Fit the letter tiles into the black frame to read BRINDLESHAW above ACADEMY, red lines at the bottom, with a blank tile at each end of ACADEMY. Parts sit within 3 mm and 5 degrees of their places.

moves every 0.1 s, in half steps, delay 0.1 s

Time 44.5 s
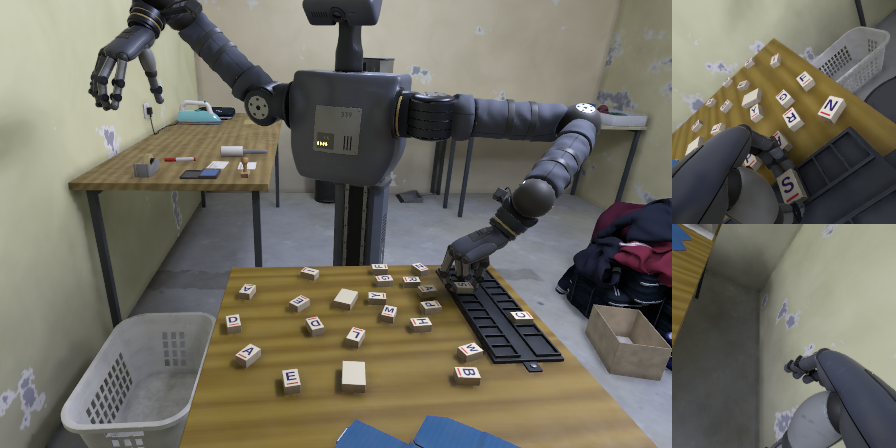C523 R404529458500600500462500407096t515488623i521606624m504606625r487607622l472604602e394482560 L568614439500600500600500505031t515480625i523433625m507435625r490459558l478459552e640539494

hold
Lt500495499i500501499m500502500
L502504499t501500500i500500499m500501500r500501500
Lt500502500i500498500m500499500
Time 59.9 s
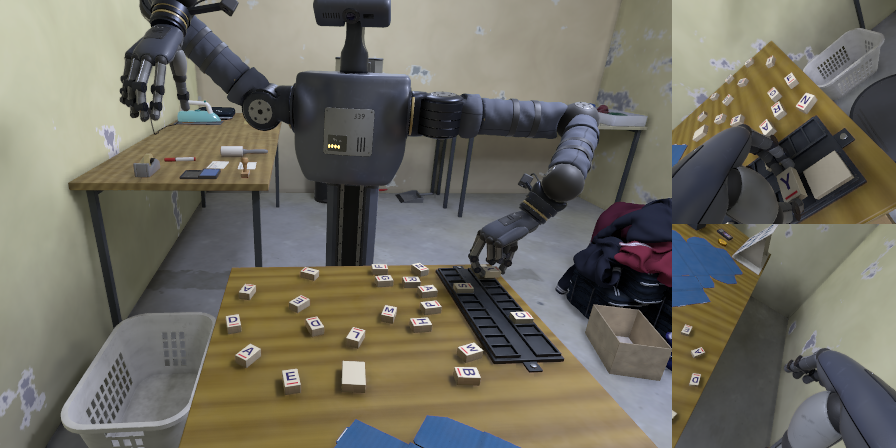C523 R429529434500600500487500401096t515488623i521606624m504606625r487607622l472604602e394483530 L586609448500600500600500508031t515477624i524431625m507432625r490458558l479459552e648540511

hold
L500500500500498500500
hold
hold
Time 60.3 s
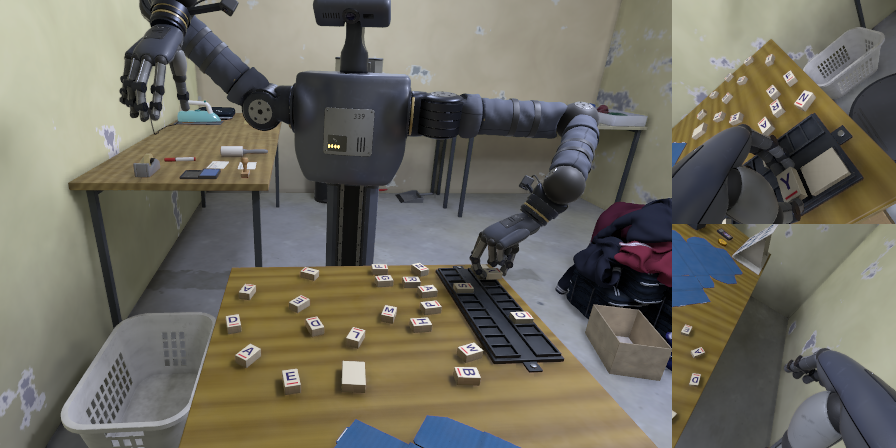C523 R429529434500600500487500401096t515488623i521606624m504606625r487607622l472604602e394483530 L586610448500600500600500509031t515477624i524431625m507432625r490458558l479459552e648539512

L500504500500504500500
L499510498500506500500
L497514499
L498514501
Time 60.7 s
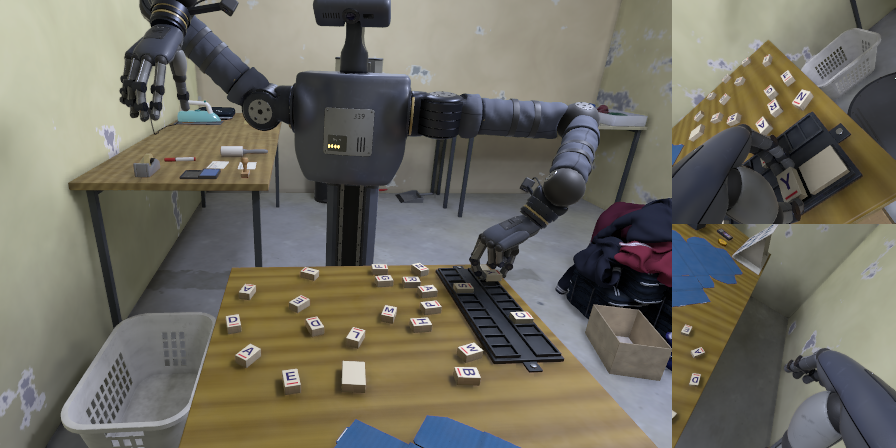C523 R429529434500600500487500401096t515488623i521606624m504606625r487607622l472604602e394483530 L586611448500600500600500507031t515477624i524431625m507432625r490458558l479459552e648540511

L501512502
L500510500
L500508500
L500508500
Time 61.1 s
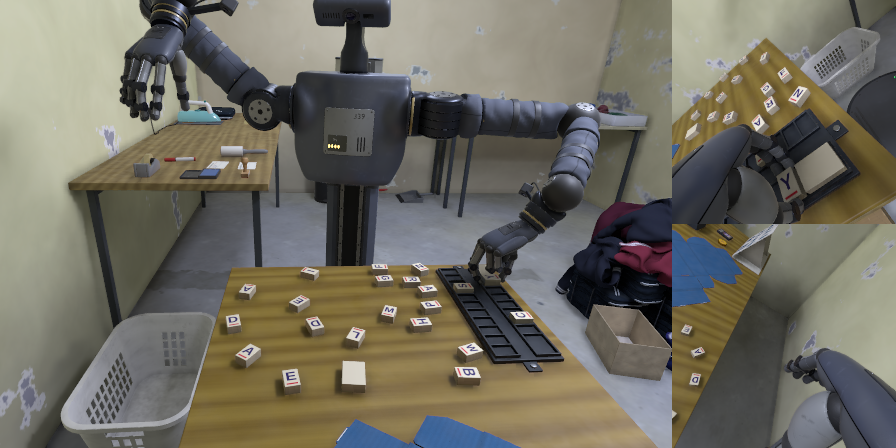C523 R429529434500600500487500401096t515488623i521606624m504606625r487607622l472604602e394483530 L586614448500600500600500507031t515477624i524431625m507432625r490458558l479459552e648540510

hold
hold
hold
Lt501493499i499503499m500503500
L502502499t500498500i500501500m500501500
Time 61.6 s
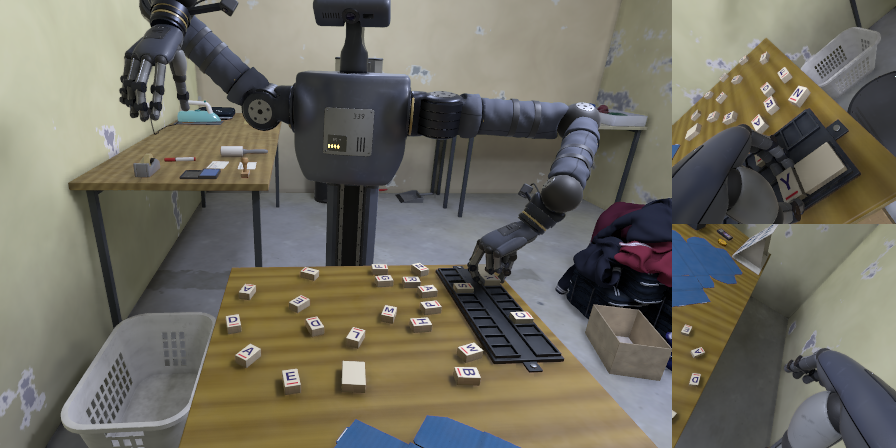C523 R428529434500600500487500401096t515488623i521606624m504606625r487607622l472604602e394483530 L586614448500600500600500507031t516478624i524431625m507432624r490458558l479459552e648540510

Lt500501500i500499500m500499500
L502500499t500502500i500498500m500498500
L502496499t500503500i500496500m500496500
L500490500t500504500i500495500m500496500
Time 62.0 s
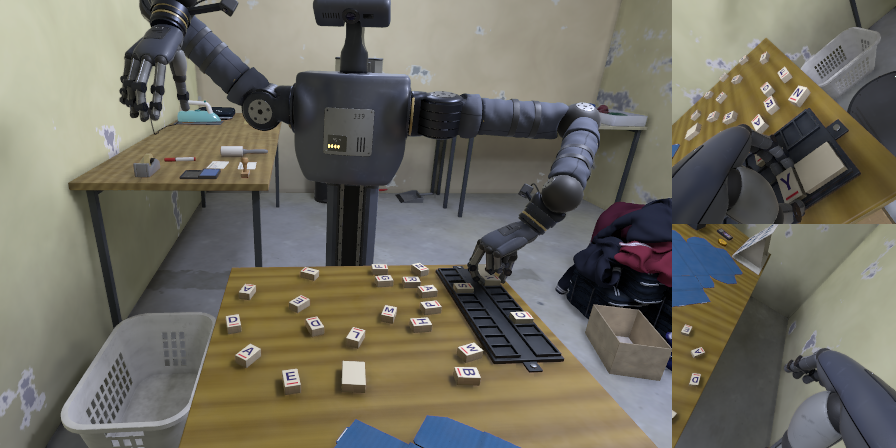C523 R429529434500600500487500401096t515488623i521606624m504606625r487607622l472604602e394483530 L586614448500600500600500507034t516480625i524430625m507431625r490458558l479459552e648540510

L491478499500498500500t500503500m500497500
L481468494500494500500t500501500m500497500r500500502l500501502
L465466486500490500500i500499500r500501504l500500503
L447470479500484500500m500498501l500501503
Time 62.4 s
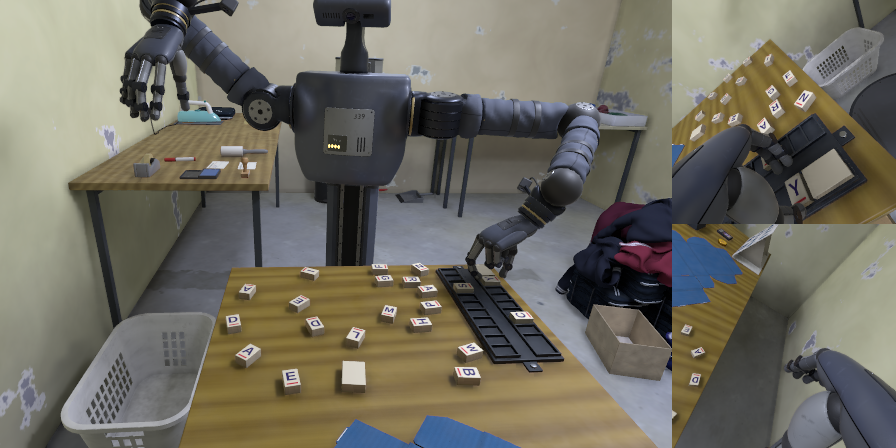C523 R429529434500600500487500401096t515488623i521606624m504606625r487607622l472604602e394483530 L584610447500600500600500509042t516483625i524425625m507427625r490458558l478459553e648540510

L429482476500478500500
L414494475500474500500r500500502l500500502
L406498478500470500500t499499500l500500502
L403500481498468501500r500500502e479500420
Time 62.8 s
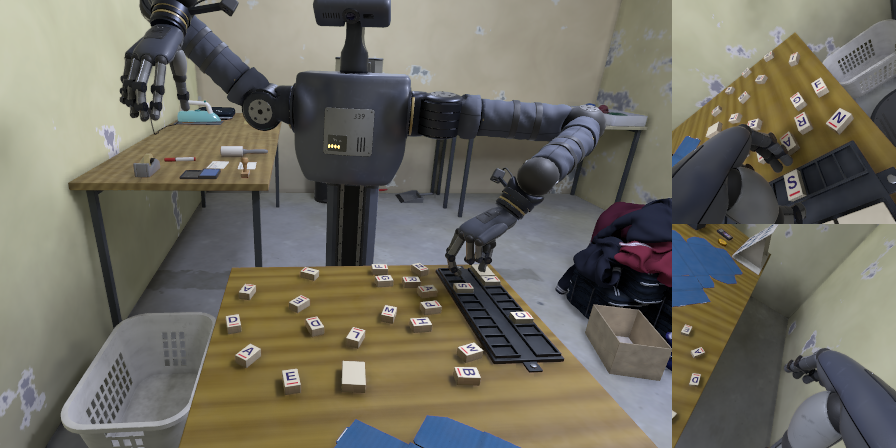C523 R429529434500600500487500401096t515488623i521606624m504606625r487607622l472604602e394483530 L569605442500600501597500524043t516483625i524425625m507425626r490459562l478460556e647541500

L399500487498468501500r500500502l500500502
L398498491500468500500
L399500498500468500500r500500502
L401500503500466500500l501501501
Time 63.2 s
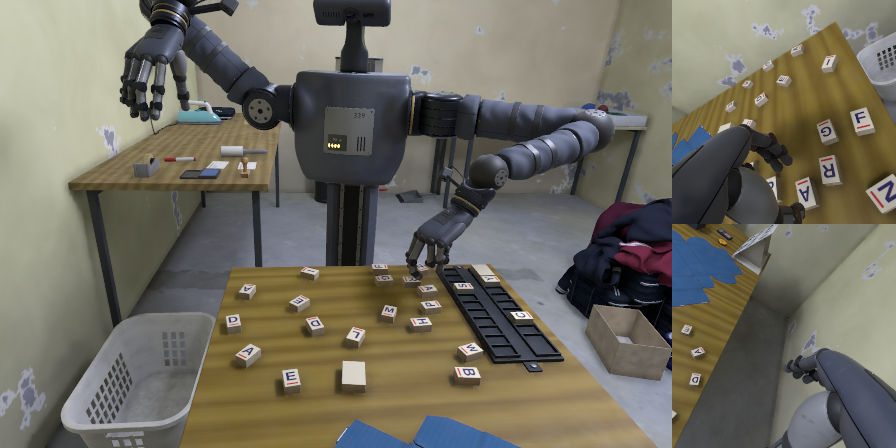C523 R429529434500600500487500401096t515488623i521606624m504606625r487607622l472604602e394483530 L547605438501600500589499546042t515482625i524425625m507425626r490459565l478460558e640541481

L400500508499466503500
L400500512499466503500e412524403
L401498520498466501500
L403498526500468500500
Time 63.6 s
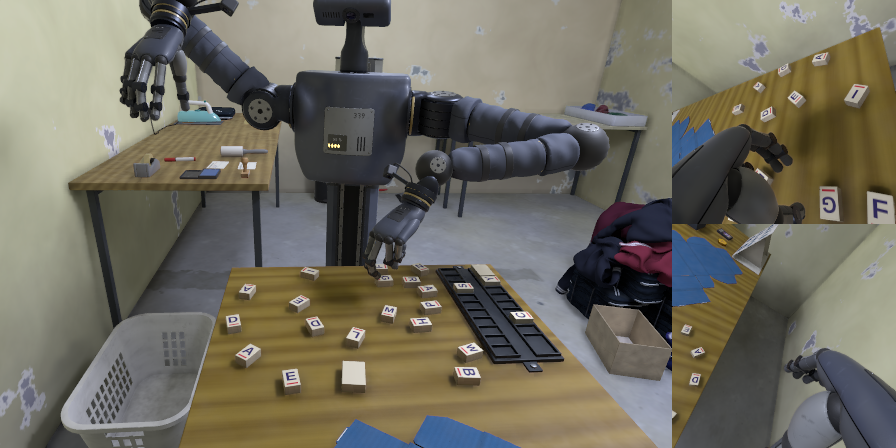C523 R429529434500600500487500401096t515488623i521606624m504606625r487607622l472604602e394483530 L525606440500600500575500567042t515482625i524425625m507425626r490460566l479461559e624546460

L402502530500468500500
L406506535500468500500e363536436
L414508539500472500500e365532455
L426512536498476501500e379530473
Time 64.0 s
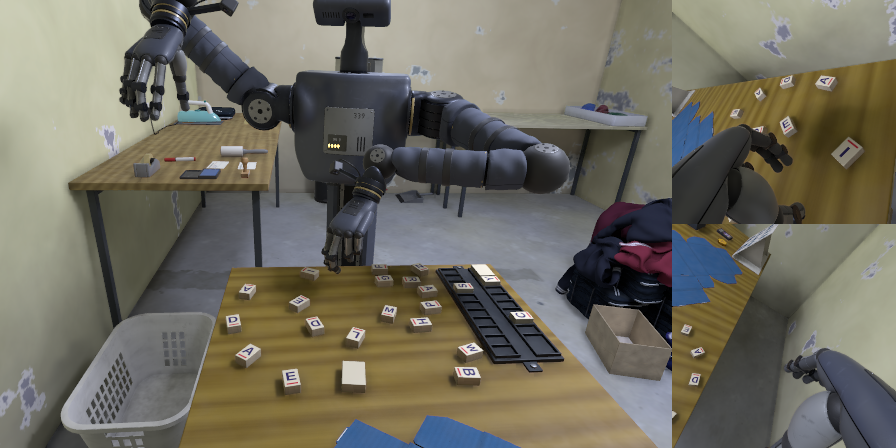C523 R429529434500600500487500401096t515488623i521606624m504606625r487607622l472604602e394483530 L506606445500600500559500581042t515482625i524425625m507425626r490460566l479461560e595554443

L443516530498482501500e405526487
L460518524500486500500
L476516515
L488512507500496500500
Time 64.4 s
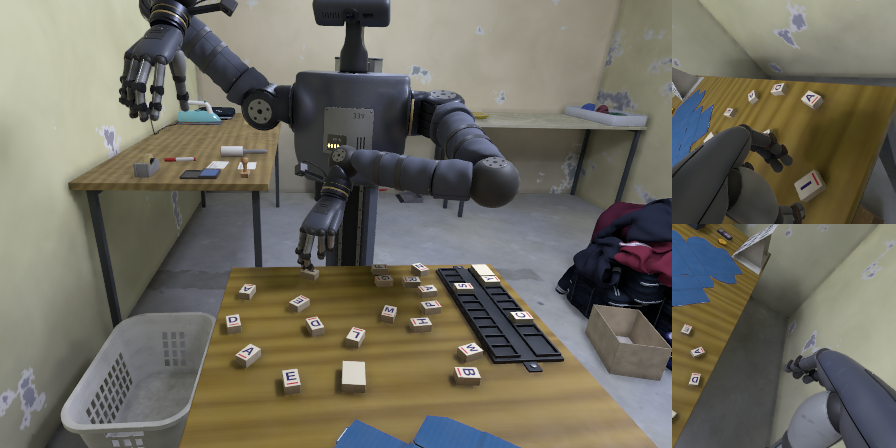C523 R428529434500600500487500401096t515488623i521606624m504606625r487607622l472604602e394483530 L490609453500600500543500590042t515482625i524425625m507425626r490460566l479461560e574560439

L494506502
L499502503
hold
hold
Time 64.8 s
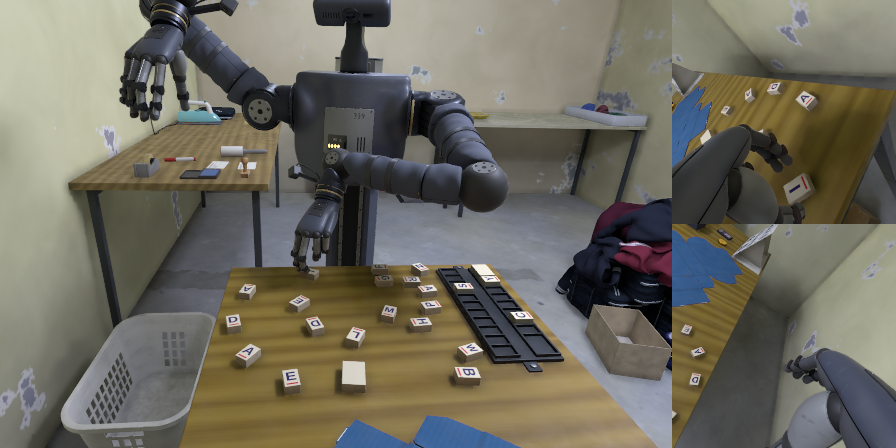C523 R428529434500600500487500401096t515488623i521606624m504606625r487607622l472604602e394483530 L488611454500600500541500591042t515482625i524425625m507425626r490460566l479461560e571561439

L502512499t500495500i500504500m499505500
L502522499t500494500i500505500
L502524499t500494500i500505500m500506500
L500520500t500495500i500505500m500506500
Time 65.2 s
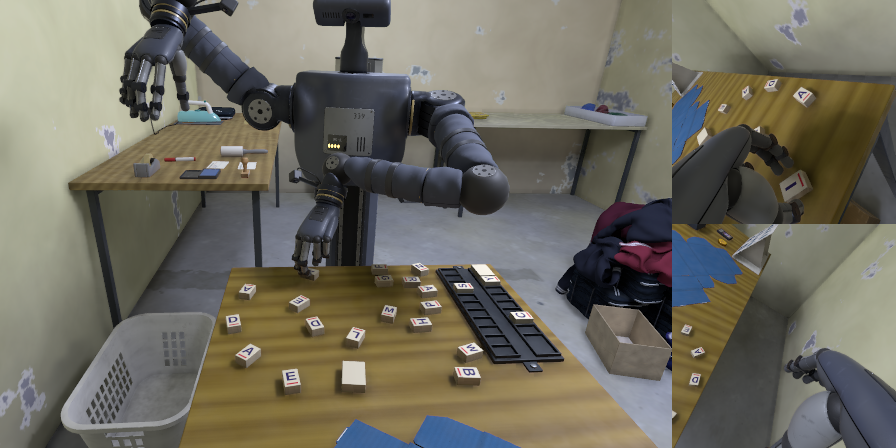C523 R428529434500600500487500401096t515488623i521606624m504606625r487607622l472604602e394483530 L489614454500600500542500591033t515477625i524429625m506429626r490460566l479461560e571563439

L500512500t500495500i500505500m500506500
L500504500t500495500i500505500m500506500
Lt500494500i500505500m500506500
Lt500497500i500505500m500503500
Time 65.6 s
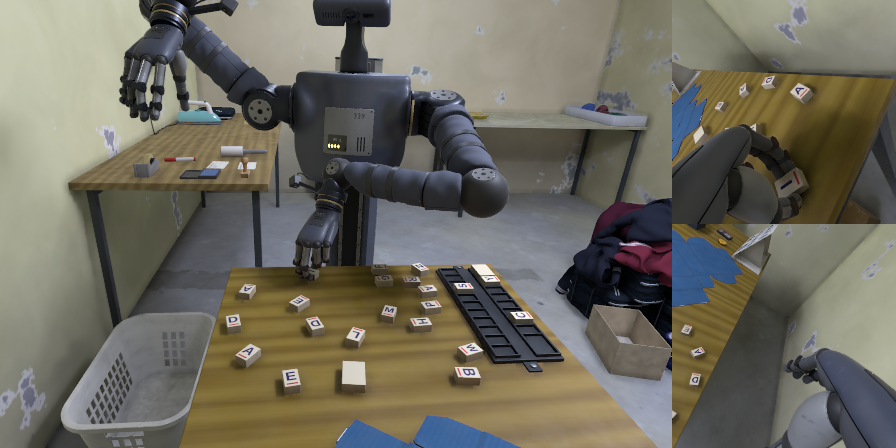C523 R428529434500600500487500401096t515488623i521606624m504606625r487607622l472604602e394483530 L489616454500600500541500591022t515472625i524435625m506436626r490460566l479461560e571564440

L500496500t500497499i500501500m500502499
L500490500t501493498i499502499m500503498r500500499l500500499
L504478499500502500500t501490497i499502499m500504498r500500497l500500497
L507470497500508500500i499503499
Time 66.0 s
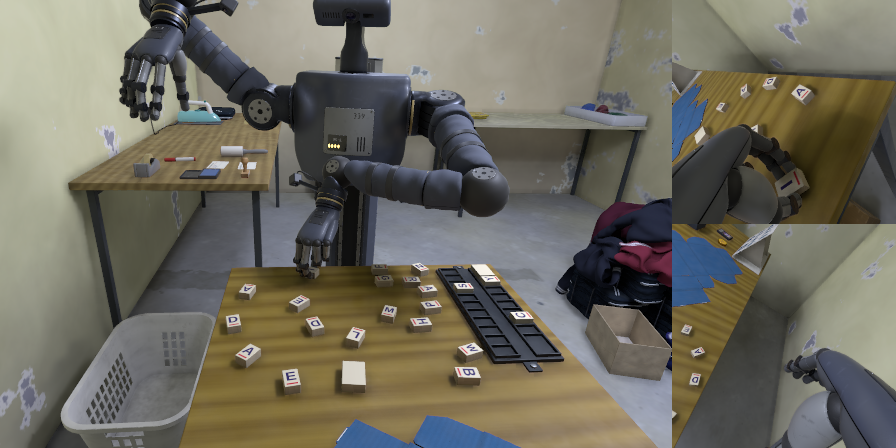C523 R428529434500600500487500401096t515488623i521606624m504606625r487607622l472604602e394483530 L489615454500600500542500591020t515471625i524436625m506437626r491460565l479461559e571564440

L516468492500514500500i500504499m500505498r500500497l501500497e532468494
L525468486500520500500t500492498r499500497l501499498e550462496
L532472482500528500500l501499498e569462502
L536476478500534500500r500500497l500500498e583462510
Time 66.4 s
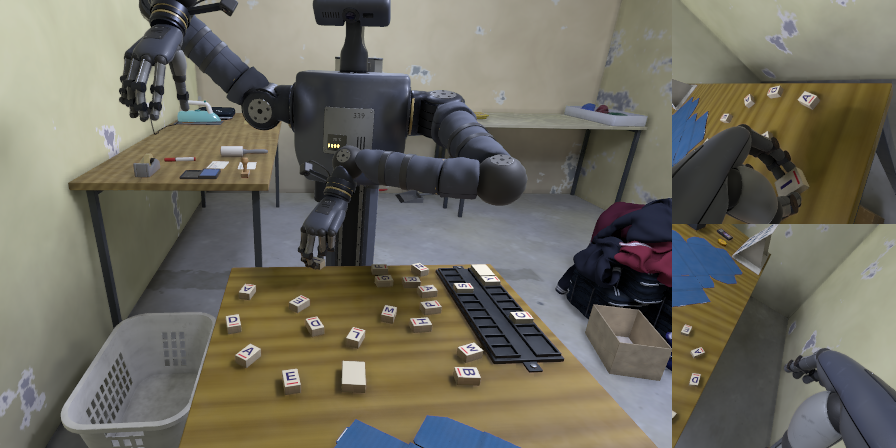C523 R428529434500600500487500401096t515488623i521606624m504606625r487607622l472604602e394483530 L493608452500600500553500585019t515471624i524436625m507437626r490460561l479460555e578558439

L540482476501536502500
L542490476501536502500r500499498l500499498
L542496476500536500500
L542498476500538500500
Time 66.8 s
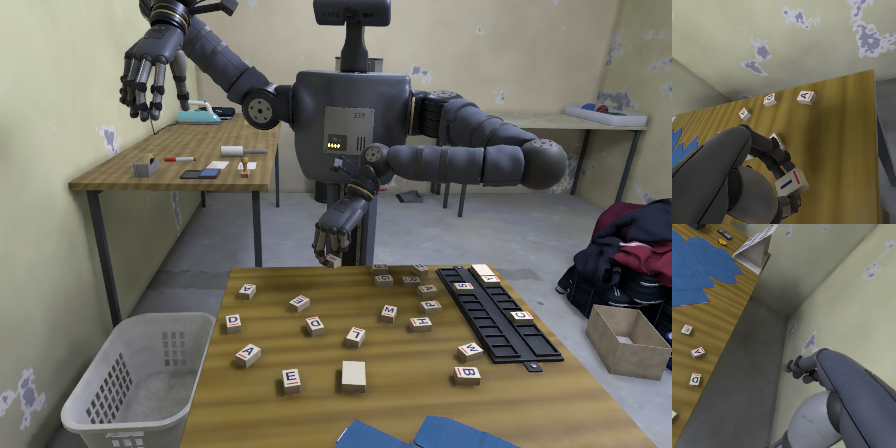C523 R429529434500600500487500401096t515488623i521606624m504606625r487607622l472604602e394483530 L502605446500600500574500567019t515471624i524436625m507437626r490459559l479460553e597551443

L542500476502538499500r500499499
L542500476502538499500
L542500476500538500500
L542500476500538500500
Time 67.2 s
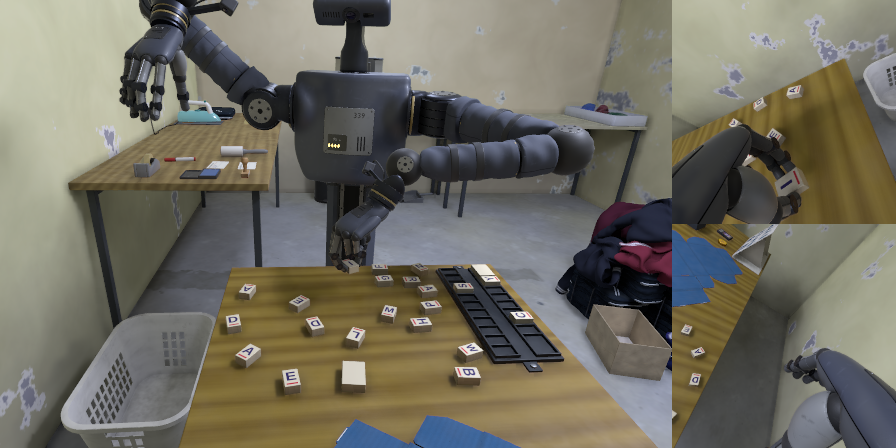C523 R429529434500600500487500401096t515488623i521606624m504606625r487607622l472604602e394483530 L511604441500600501590500543019t515471624i524436625m507437626r490458558l479459553e612545450

L542500476500538500500
L542500476500538500500
L542500476500538500500
L542500476499538498500
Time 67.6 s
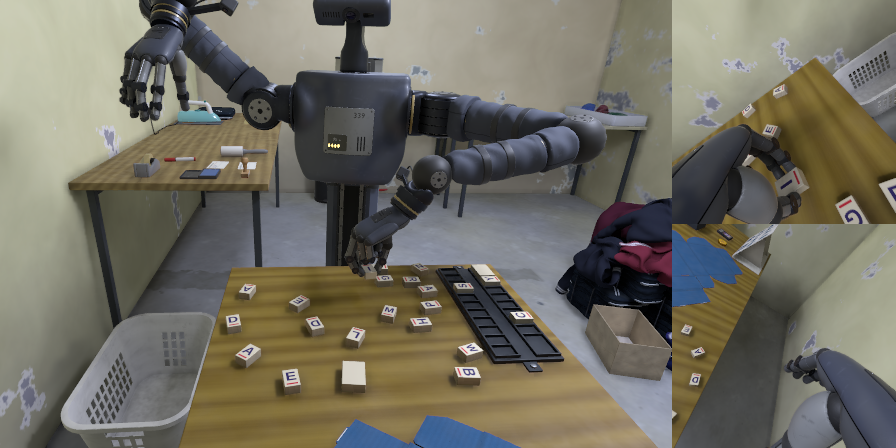C523 R429529434500600500487500401096t515488623i521606624m504606625r487607622l472604602e394483530 L520604436500600501599500516019t515471624i524436625m507437626r490458558l479459552e620541456

L540500476500538500500
L540500476500540500500
L543500477500540500500
L542500476500538500500e500504500
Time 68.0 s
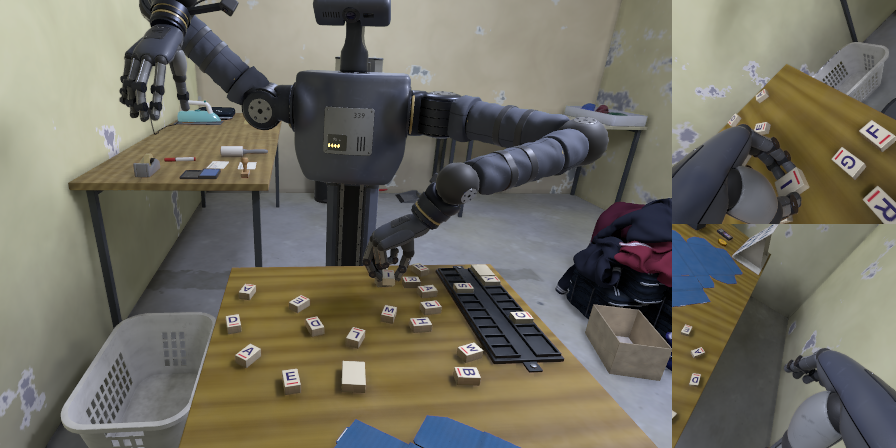C523 R429529434500600500487500401096t515488623i521606624m504606625r487607622l472604602e394483530 L530604430500600500599500487019t515471624i524436625m507437626r490458558l479459552e623542458

L540500476500538500500e497504497
L540500476500538500500e493504494
L542502476499538498500e490502491
L542500476499538498500
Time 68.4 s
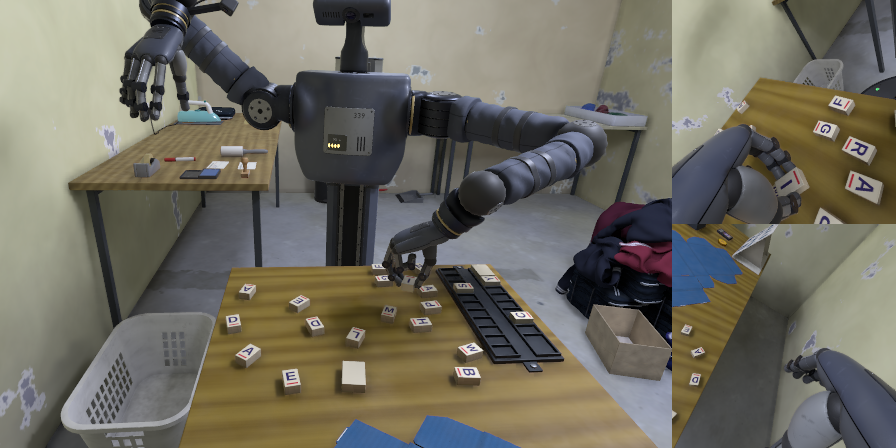C523 R429529434500600500487500401096t515488623i521606624m504606625r487607622l472604602e394483530 L539605425500600501591501459019t515471624i524436625m507437626r490458558l479459552e622543458

L540498476500538500500
L540500476500538500500
L542500476500538500500
L542500476499538498500
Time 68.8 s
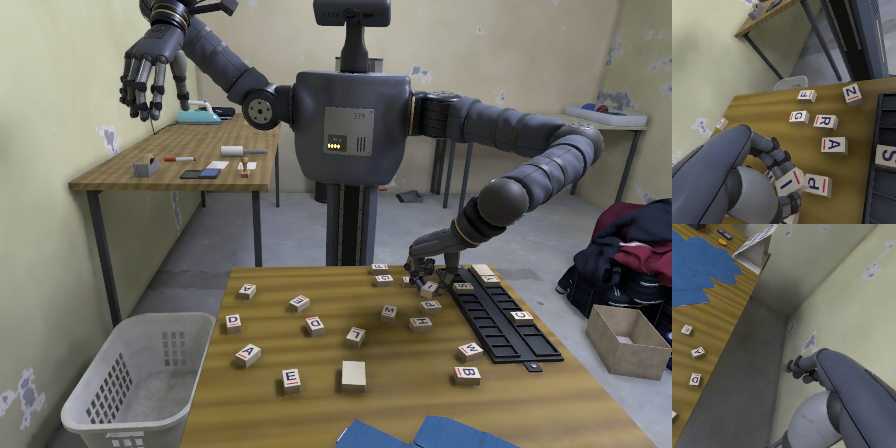C523 R429529434500600500487500401096t515488623i521606624m504606625r487607622l472604602e394483530 L548604420500600500576501434019t515471624i524436625m507437626r490458558l479459552e619544455

L540500476499538498500
L540500476500538500500e479496484
L542500476500538500500e479490484
L542500476499538498500
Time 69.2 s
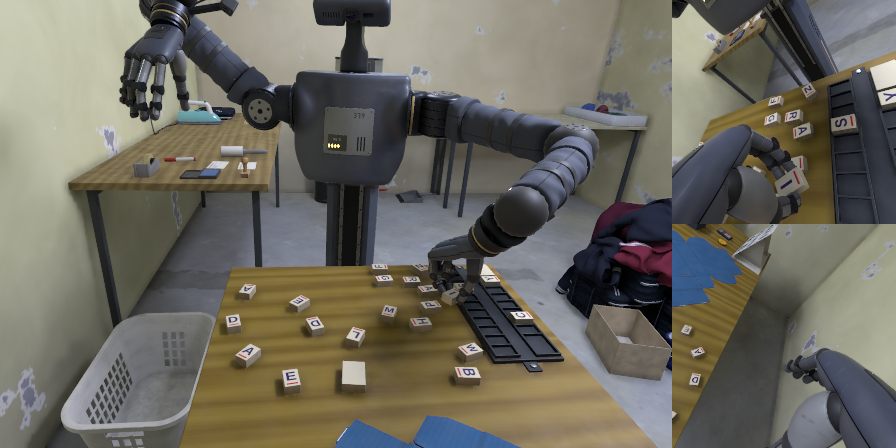C523 R429529434500600500487500401096t515488623i521606624m504606625r487607622l472604602e394483530 L558604414499600500553501415019t515471624i524436625m507437626r490458558l479459552e615544452

L540500476499538498500
L540502476499536498500
L538506477500534500500
L533512479500530500500
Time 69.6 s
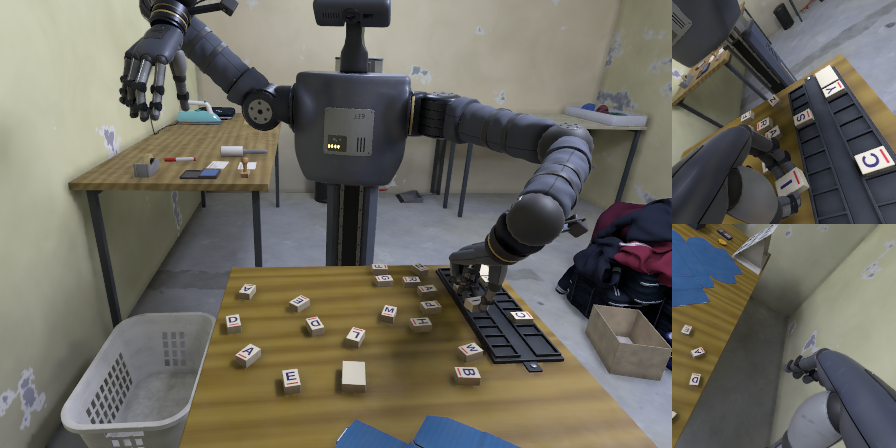C523 R428529434500600500487500401096t515488623i521606624m504606625r487607622l472604602e394483530 L567605409500600500528500404019t515471624i524436625m507437626r490458558l479459552e610544449

L526516484499524498500
L520516490499518498500
L511516494500512500500
L507512495500506500500
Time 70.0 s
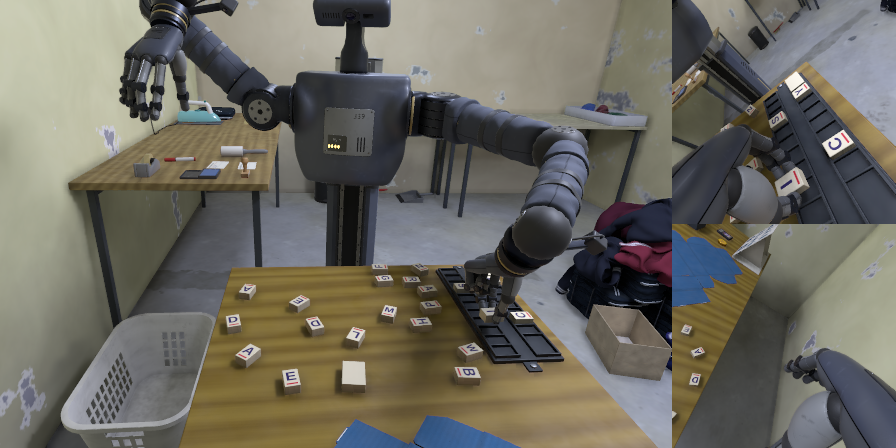C523 R428529434500600500487500401096t515488623i521606624m504606625r487607622l472604602e394483530 L572608406500600500511501401019t515471624i524436625m507437626r490458558l479459552e607545447

L504506499499502498500
hold
hold
hold
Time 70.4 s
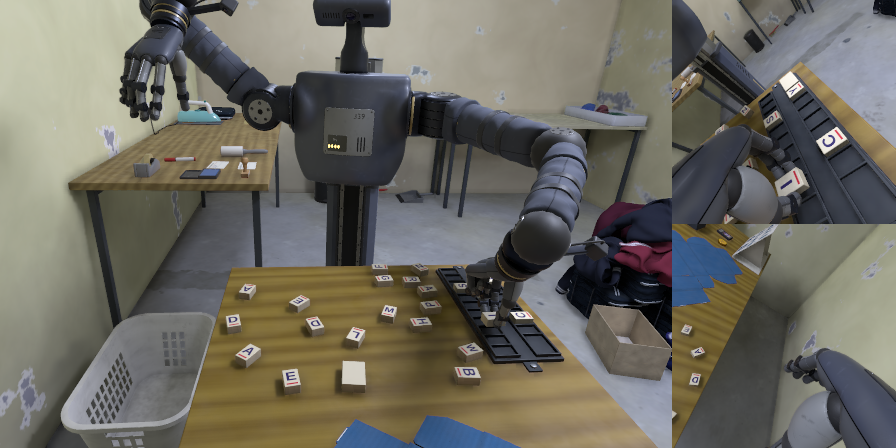C523 R429529434500600500487500401096t515488623i521606624m504606625r487607622l472604602e394483530 L573609405500600500509500400019t515471624i524436625m507437626r490458558l479459552e606546447

L500506500500504500500
L499512498500508500500
L497514499500506500500
L498512501
L500512500
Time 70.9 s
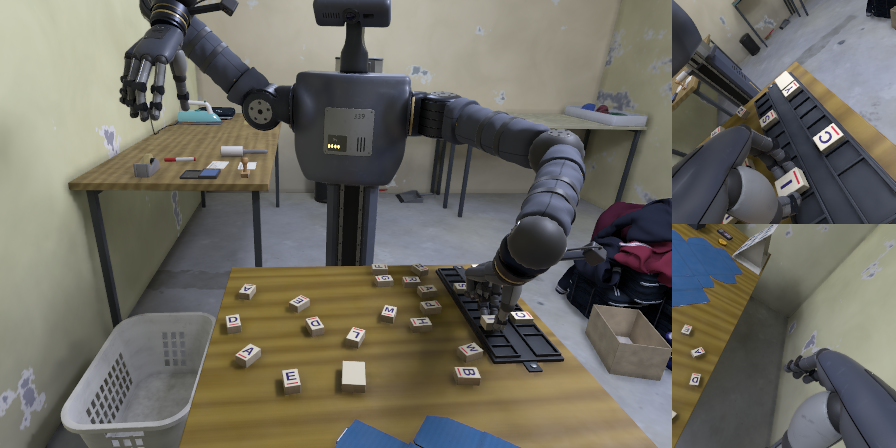C523 R429529434500600500487500401096t515488623i521606624m504606625r487607622l472604602e394483530 L573611405500600500505500400019t515471624i524436625m507437626r490458558l479459552e605546446

L500512500
L500510500
L500508500
hold
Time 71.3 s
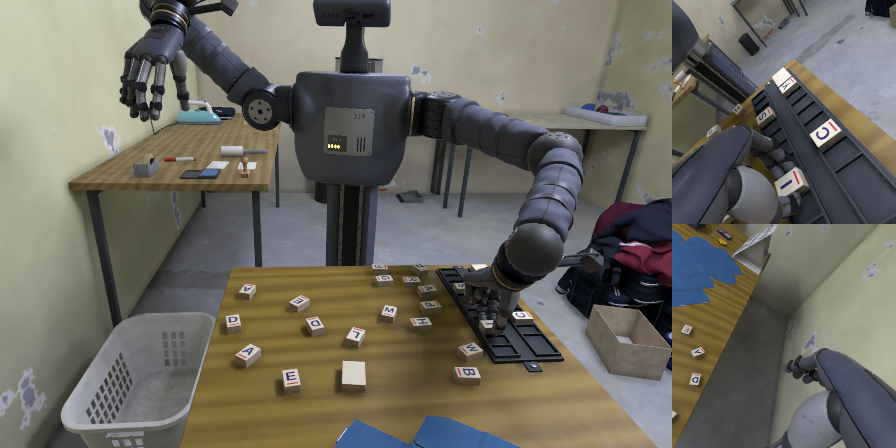C523 R429529434500600500487500401096t515488623i521606624m504606625r487607622l472604602e394483530 L572614405500600500505500400019t515471624i524436625m507436626r490458558l479459552e605548446

hold
hold
Lt500496499i500502499m500503499
L500500500t500501500i500501500m500501500
Lt500502500i500498500m500498500
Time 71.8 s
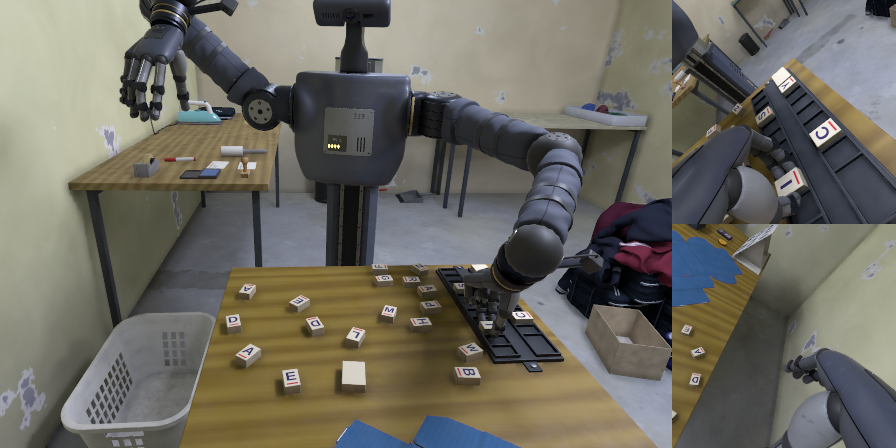C523 R428529434500600500487500401096t515488623i521606624m504606625r487607622l472604602e394483530 L572614405500600500505500400020t515471624i524436625m507436625r490458558l479459552e605548446

L502498499t500502500i500497500m500497500e499492498
L500494500t500503500i500495500m500496500
L498488501t500507500i500492500m500492500r500500502l500500502
L493478503500502500500t500514500i500486500m500485500r500501504l500501504
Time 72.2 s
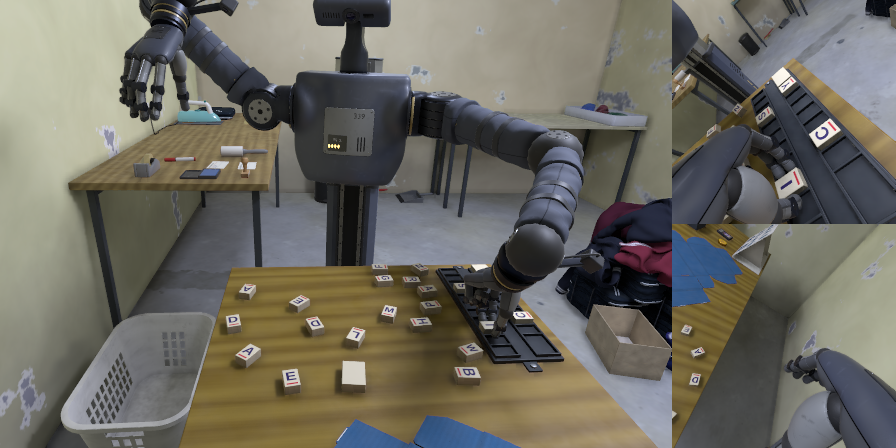C523 R429529434500600500487500401096t515488623i521606624m504606625r487607622l472604602e394483530 L572614405500600500505500400026t515474625i524433625m507433625r490458558l479459552e605547446

L482468504500504500500
L463466510500510500500r500500503l500500503
L446470516500514500500r500500503l500500502
L429482520500516500500e471490485
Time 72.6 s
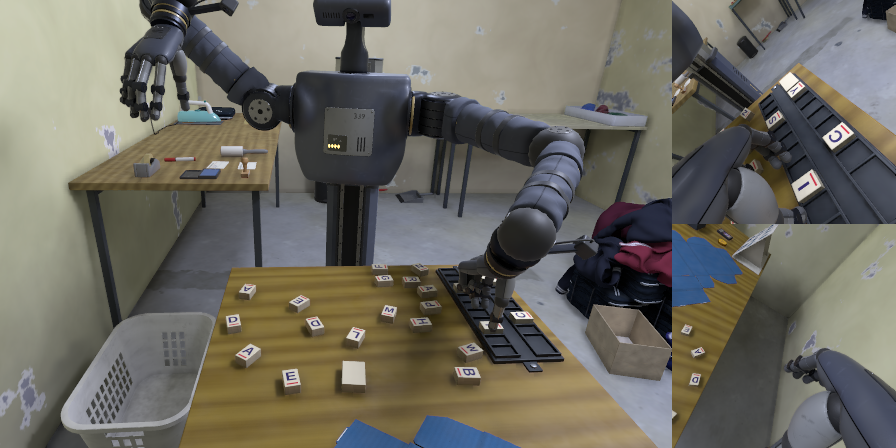C523 R429529434500600500487500401096t515488623i521606624m504606625r487607622l472604602e394483530 L568608406500600500501500400052t515487625i524419625m507419626r490459562l478460556e604545445

L414494522500520500500r500500502l500500501e456494480
L407500524500522500500r500500502l500500501e447500477
L405504527500524500500e443506479
L411508525501522502500r500501501e442508481
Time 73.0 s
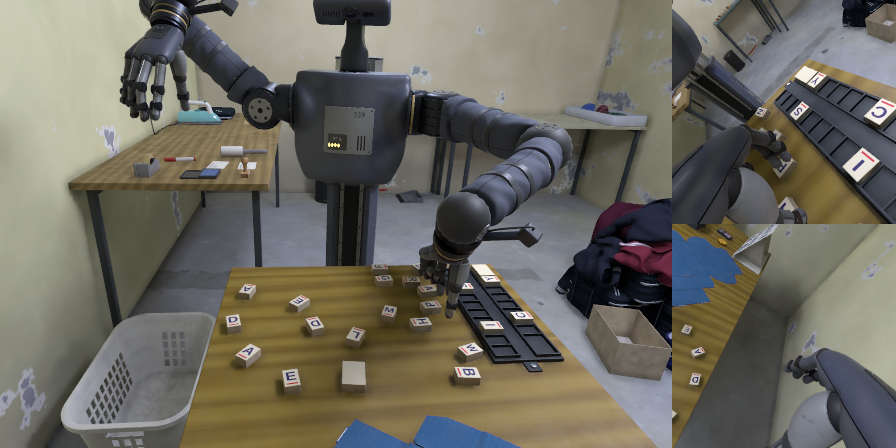C523 R429529434500600500487500401096t515488623i521606624m504606625r487607622l472604602e394482530 L550606411501600500487500401054t515488625i524419625m507418626r490459565l478460558e595543441

L420514521501518502500l501501501e443510485
L438518517500514500500e452510490
L456518512500512500500e464510494
L472514506e478508498
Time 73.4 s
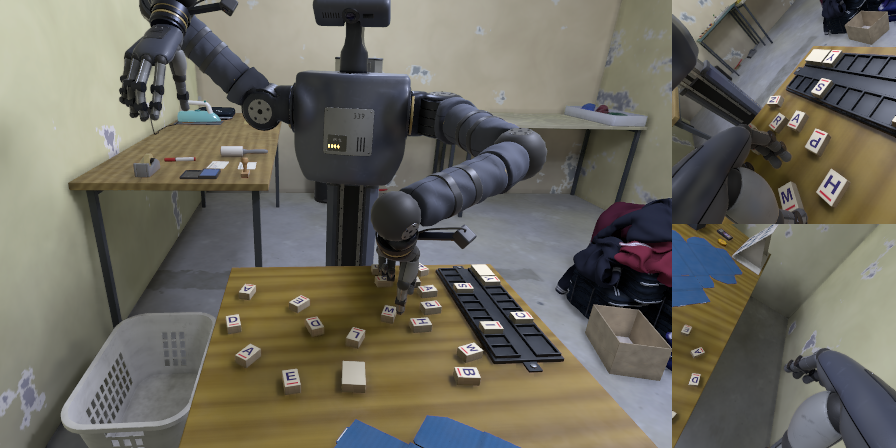C523 R428529434500600500487500401096t515488623i521606624m504606625r487607622l472604602e394482530 L533608416501600500472500404054t515488625i524419625m507418626r490460566l479461559e583545438

L484512504500504500500
L494506502
hold
hold
